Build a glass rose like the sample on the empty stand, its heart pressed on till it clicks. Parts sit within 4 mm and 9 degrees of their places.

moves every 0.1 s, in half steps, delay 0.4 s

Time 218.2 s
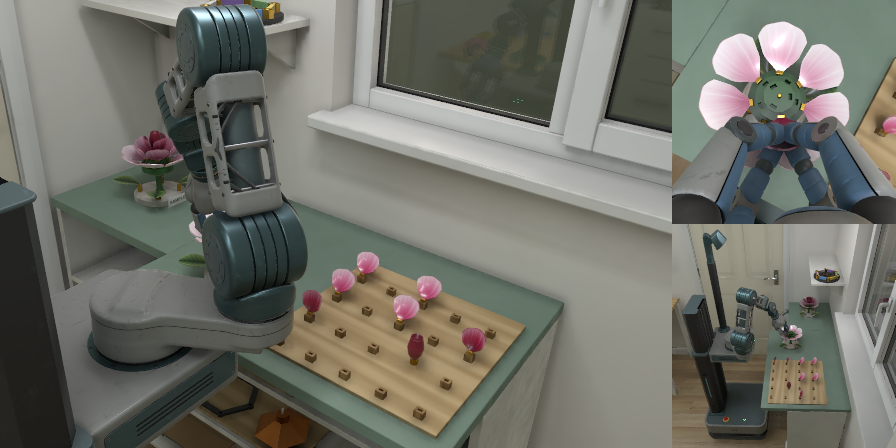C528 R455651536514590540567521429003t500491657i510500657m500513657r486500657e467545461

Ri466499472m501472482r530498480
Ri466499472m501472482r530498480
Ri466499472m501472482r530498480
Rt500516490i473499481m501479487r523499486
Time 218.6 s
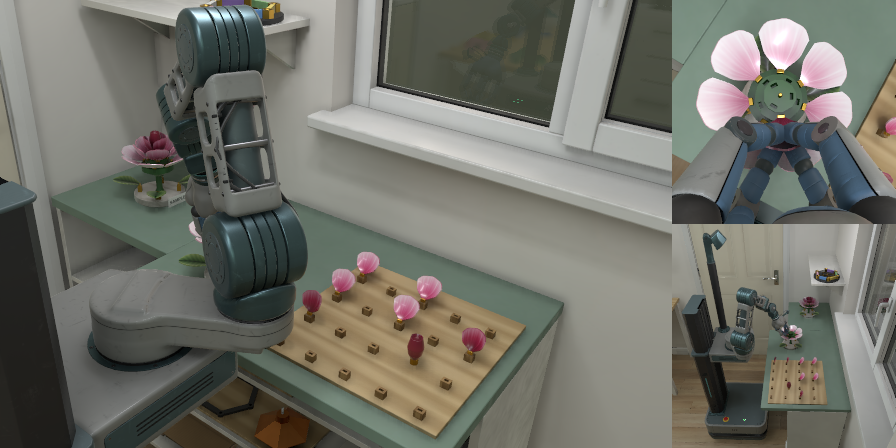C528 R454652536514590540567521429004t500491657i510500657m500513657r486500657e467545461

Rt500506497i490500494m500492496r508500496
Rt500499500i501500500m500501500r499500500
Rt500497500i503500500m500503500r497500500
Rt500495500i505500500m500505500r496500500
Rt500487500i511500500m500511500r490500500
Rt500487500i512500500m500512500r489500500
Rt500492500i508500500m500506500r494500500
Rt500499500i502500500m500499500r501500500
hold
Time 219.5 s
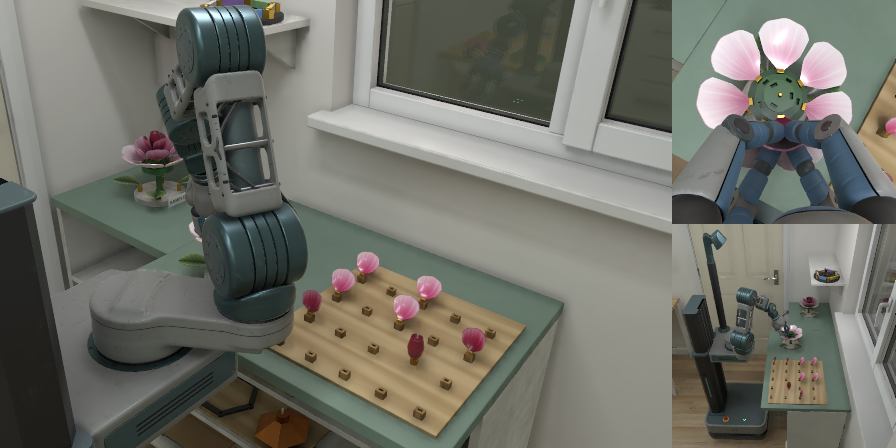C528 R455652536514590540567521429013t500486657i514500658m500518657r482500658e467546462

hold
Rt500501500
hold
R500494497497500500500
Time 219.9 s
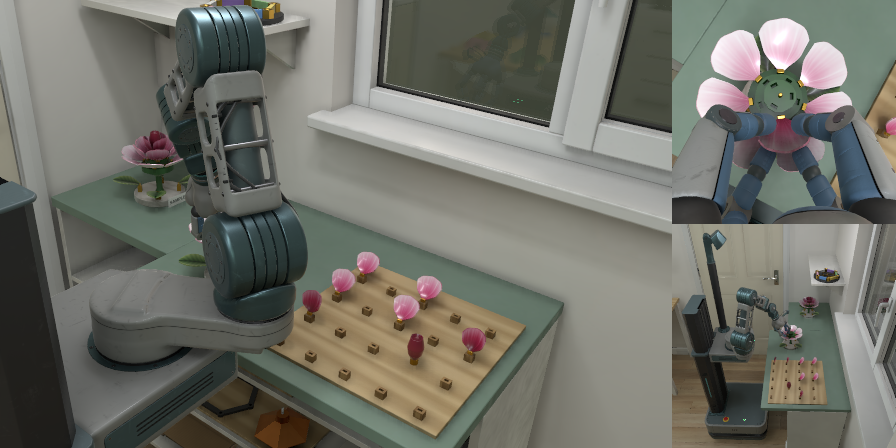C528 R455652536514590540567521429030t500476657i523500658m500525657r475500658e467546462

R501486492492500499500
R501474484480500500500
R500464480473500500500
R503456480478500501500
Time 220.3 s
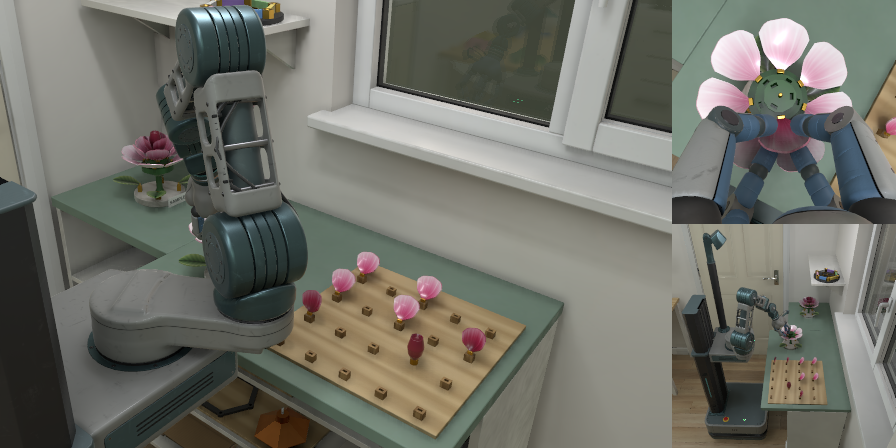C528 R455652536514591540567521429027t500477657i523500658m500523657r477500658e467545461

R508458484488496501500t500499500
R527470493494486502500
R548482502495474503500
R559494507496456508500
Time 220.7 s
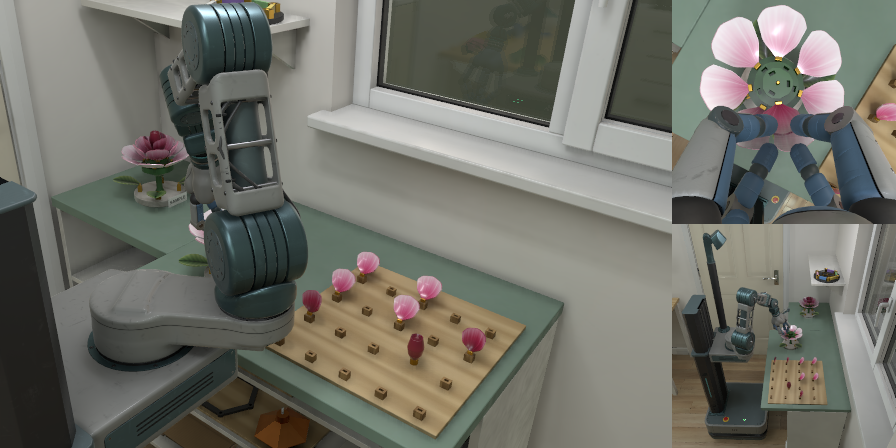C528 R455645532514596526568510427027t500478657i523500658m500523657r477500658e470544460

R562498507497442510500
R562500507497432510500
R562500507500426510500
R563502509500424510500
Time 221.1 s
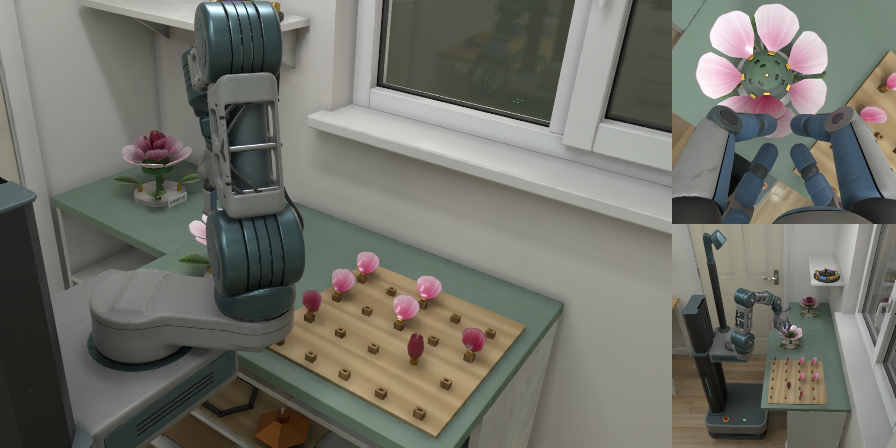C528 R463641532506597524580510441027t500477657i523500658m500523657r477500658e475543455

R562504507500424507500
R561506510499424506500
R560510509500422503500
R559514510501422502500e544534552
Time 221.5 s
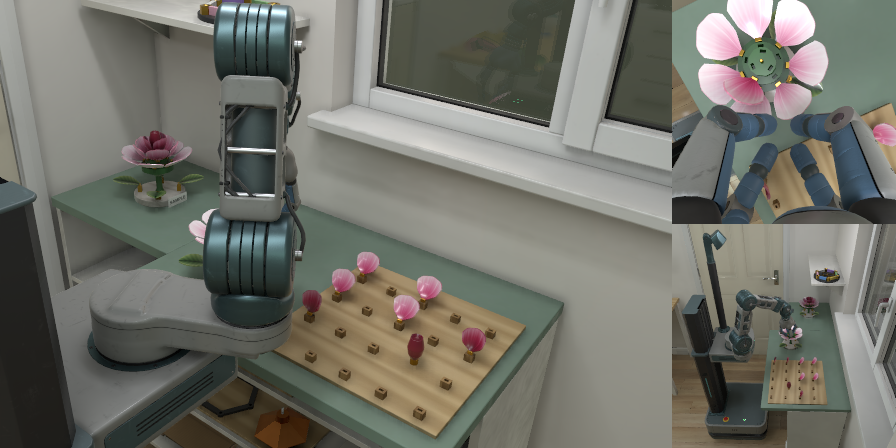C528 R476641533487597521598516490028t500477657i523500658m500523657r477500658e481544456

R557516511503422500500
R557520508503422500500
R554524510504424499500
R551528510506424498500
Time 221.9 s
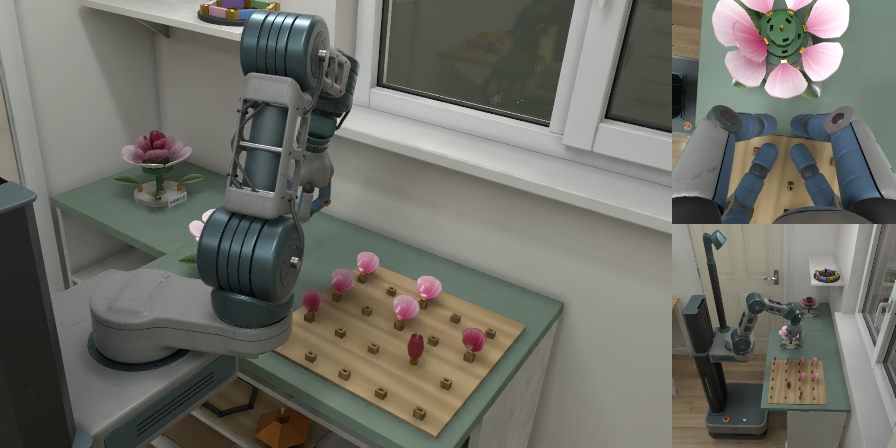C528 R488642535475596510588518545028t500477657i523500658m500523657r477500658e490549466

R549530507505424497500
R546534506507424495500e518542532
R545536507508430497500
R543538506508442497500
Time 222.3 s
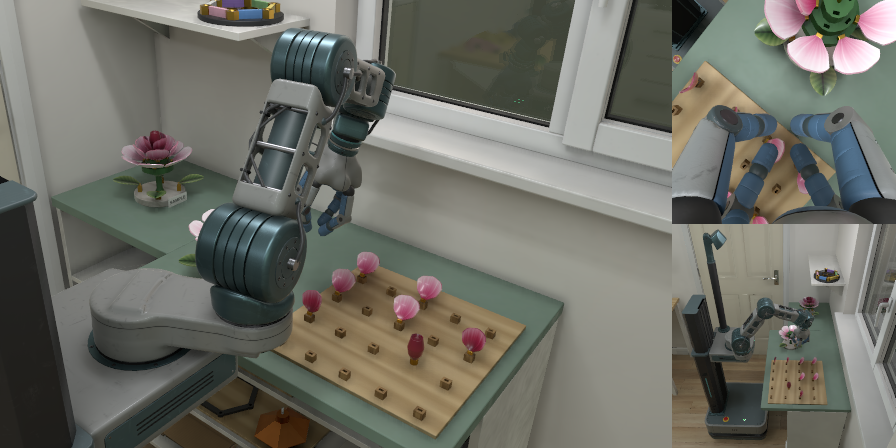C528 R500647536473596498549516585028t500477657i523500658m500523657r477500658e498556476

R541540505508456497500
R531544502507472495500
R520542498505486497500
R510532497503494498500
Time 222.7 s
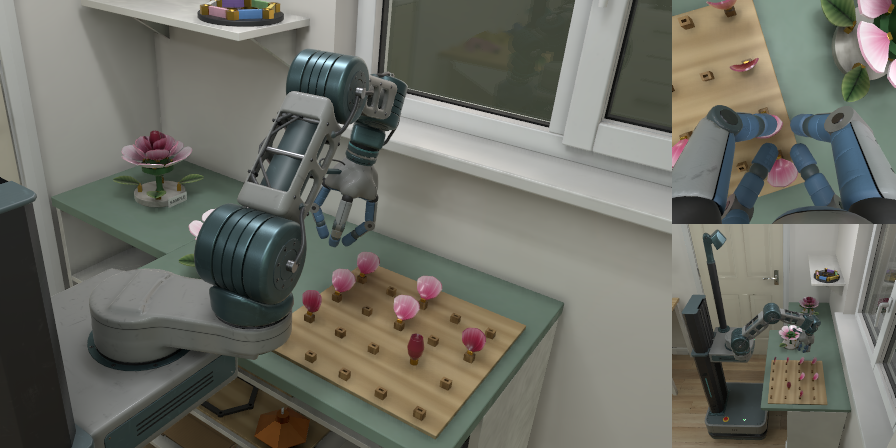C528 R510655537477597490501511599028t500477657i523500658m500523657r477500658e502565482

R503520498
R499510498
hold
hold
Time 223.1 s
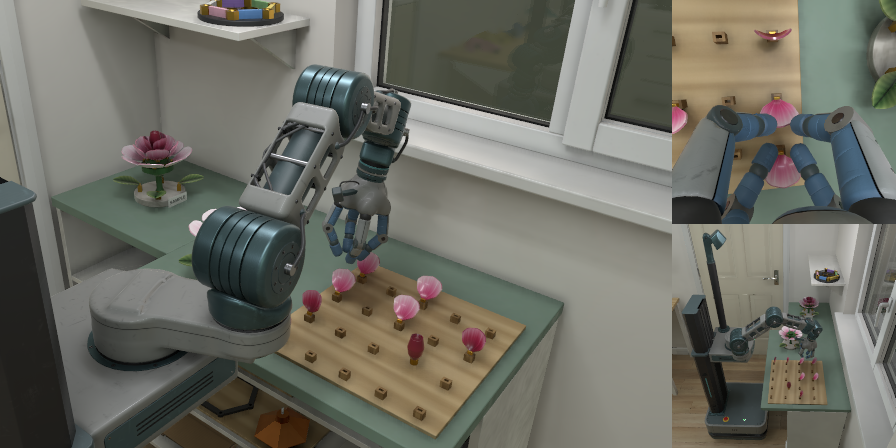C528 R515663537480597490487508599028t500477657i523500658m500523657r477500658e504569484

hold
R501508502495500503500
R501516502489500508500
R500524500487500509500
R497528495489502508500
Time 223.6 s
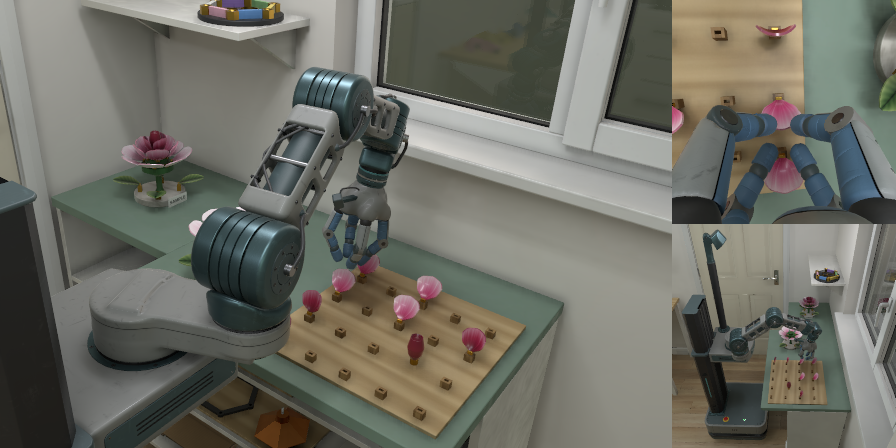C528 R515665537481598490487507599028t500477657i523500658m500523657r477500658e503570484

R493528490492502506500
R492526489497500502500
R493520490
R495510493
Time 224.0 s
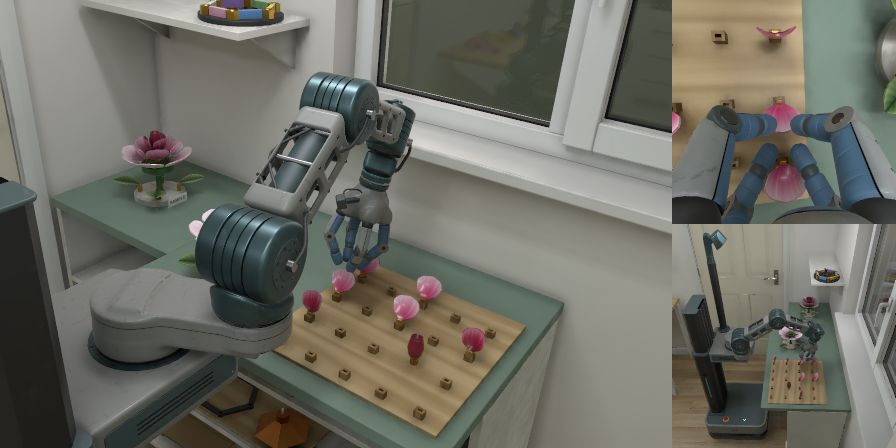C528 R515668536476596483487514598028t500477657i523500658m500523657r477500658e507574489

R498504497
hold
hold
Rt500505500i494500500m500496500r506500500
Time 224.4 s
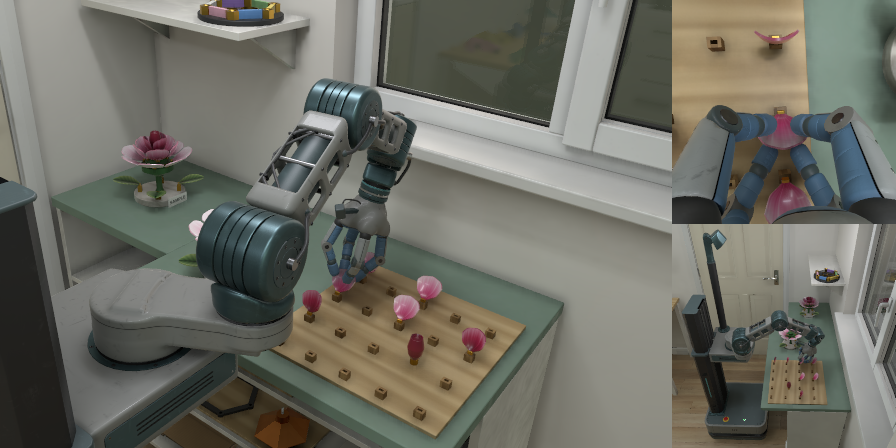C528 R513673534474595481487516598028t500477657i523500658m500523657r477500658e507576490

hold
Rt500505500i494500500m500496500r506500500
Rt500505500i494500500m500496500r506500500
Rt500505500i494500500m500496500r506500500
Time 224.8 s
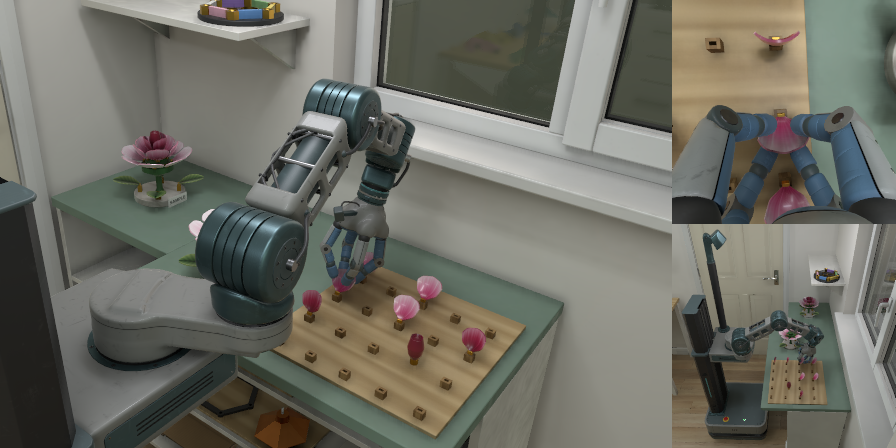C528 R513673534474595481487516598027t500477657i522500658m500523657r477500658e507576490

Rt500505500i494500500m500496501r506500500
Rt500500499i494500499m500496500r500500499
Rt500504498i494500497m500495498r508500496
Rt500512493i482500489m500483490r521500488
